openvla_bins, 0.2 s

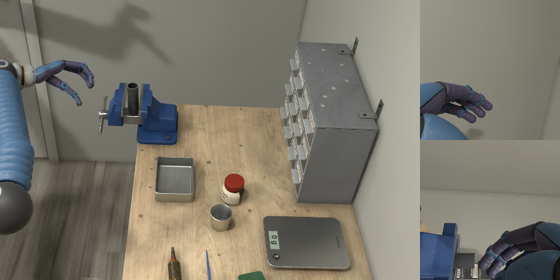R -379 -141 1636, 78 55 30, 45 -82 35, 50, tips 15 8 144, 23 74 143, 6 74 142, -10 74 138. L -570 -475 1623, 82 39 42, -13 84 -52, 116, tips 15 27 139, 23 -111 142, 6 -111 142, -11 -112 137. Camera 1204, 7 -73 -68

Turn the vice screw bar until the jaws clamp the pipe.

119 142 130 110 140 112 110 128 128 128 128 128 128 128 128 128 128 128 128 128 128 128 128 128 128 255 128 128 128 128 128 128 128 128 128 128 128 128
